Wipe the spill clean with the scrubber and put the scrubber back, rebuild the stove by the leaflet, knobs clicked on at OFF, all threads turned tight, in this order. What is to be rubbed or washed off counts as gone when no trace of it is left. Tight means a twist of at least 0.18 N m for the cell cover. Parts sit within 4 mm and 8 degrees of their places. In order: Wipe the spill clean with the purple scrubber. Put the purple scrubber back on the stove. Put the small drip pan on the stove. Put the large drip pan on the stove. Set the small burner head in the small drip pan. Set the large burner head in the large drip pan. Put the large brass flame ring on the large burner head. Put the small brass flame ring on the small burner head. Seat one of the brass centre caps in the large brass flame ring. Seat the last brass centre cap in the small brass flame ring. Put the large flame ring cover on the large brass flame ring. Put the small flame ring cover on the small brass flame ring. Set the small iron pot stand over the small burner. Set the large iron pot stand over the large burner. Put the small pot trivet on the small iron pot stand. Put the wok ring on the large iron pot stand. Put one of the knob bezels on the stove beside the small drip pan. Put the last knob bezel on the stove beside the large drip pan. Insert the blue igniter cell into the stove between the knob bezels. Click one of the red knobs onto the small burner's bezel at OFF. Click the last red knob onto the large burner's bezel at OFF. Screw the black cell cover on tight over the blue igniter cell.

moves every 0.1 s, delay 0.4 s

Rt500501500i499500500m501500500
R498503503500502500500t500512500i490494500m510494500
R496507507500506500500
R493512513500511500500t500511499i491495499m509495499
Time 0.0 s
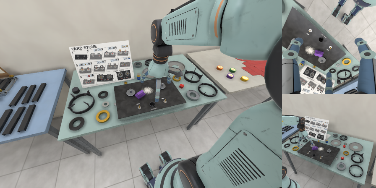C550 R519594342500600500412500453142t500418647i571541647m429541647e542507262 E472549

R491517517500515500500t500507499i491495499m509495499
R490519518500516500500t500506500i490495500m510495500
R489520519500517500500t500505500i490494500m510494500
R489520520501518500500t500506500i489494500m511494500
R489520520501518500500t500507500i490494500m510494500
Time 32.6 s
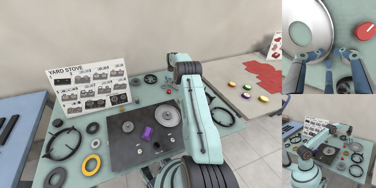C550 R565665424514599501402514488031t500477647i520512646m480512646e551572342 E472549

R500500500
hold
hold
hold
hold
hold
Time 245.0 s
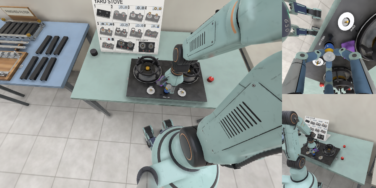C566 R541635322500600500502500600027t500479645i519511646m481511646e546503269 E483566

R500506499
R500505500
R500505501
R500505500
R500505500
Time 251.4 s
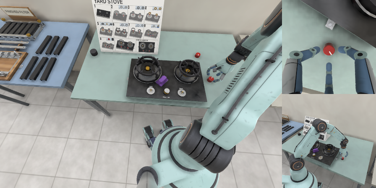C566 R627654353500600500509500600056t500465647i531518647m469518647e584530308 E483566

R500504499
R500508499
R499513499
R499515500
R500511500
R500506500
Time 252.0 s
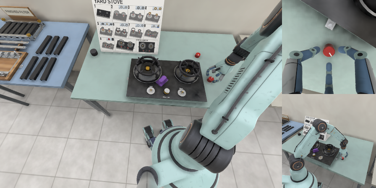C566 R627655353500600500509500600056t500465647i531518647m469518647e585531308 E483566

hold
hold
hold
Rt500512500i489494500m510494500
hold
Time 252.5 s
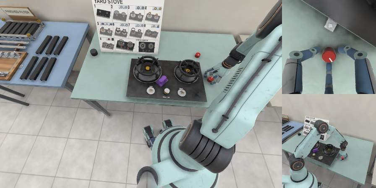C566 R627661353500600500509500600056t500465647i531518647m469518647e586534310 E483566

Rt500512500i489493500m510494500
Rt500508500i490494500m511494500
Rt500504498i494496497m505497498
Rt500514493i482489489m518490490
Rt500523487i471483480m528484481
Rt500526486i468482478m531482479
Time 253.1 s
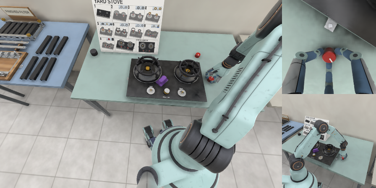C566 R627661353500600500509500600035t500476647i522513647m477513647e586534310 E483566

R500494499500499500500m530483480
R498482497500498500500t500524487
R492474488500496500500
R482473474500492500500
R475475464500490500500
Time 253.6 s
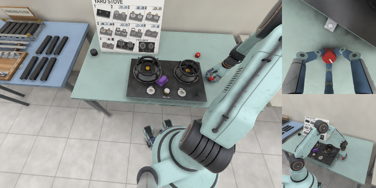C566 R627661353500600500509500600030t500478645i520511646m479512646e586534310 E483566

R471481460499490501500
R467486462499490501500
R463487465499489500500
R458487470499489500500
R454487475500489501500
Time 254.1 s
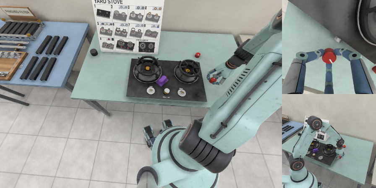C566 R619648341501600501496499600030t500479645i520511646m479512646e578522300 E483566

R452487480500490501500
R451487486499490500500
R449489493499490501500
R450492498499490501500
R455498501499491501500
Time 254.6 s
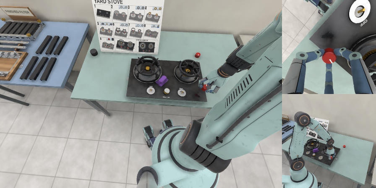C566 R597640324500600501476499597029t500479645i520511646m479512646e563509285 E483566

R463506502500492501500
R475512502500494501500
R489513501500497501500
R497510500500498501500
R499505500
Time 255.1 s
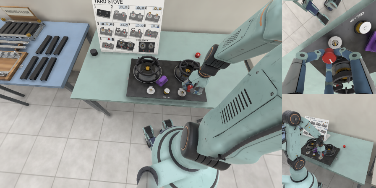C566 R571637321501600500459500591029t500479645i520511646m479512646e550504273 E483566

hold
hold
hold
hold
R500501500500500501500
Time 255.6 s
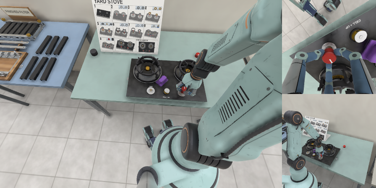C566 R566642321500600500454500589029t500479645i520511646m479512646e550505276 E483566

R501502499501499504500
R501503499502499504500t500523488i469484479m531483479
R501505499
R500505500
R500505501
R500506500
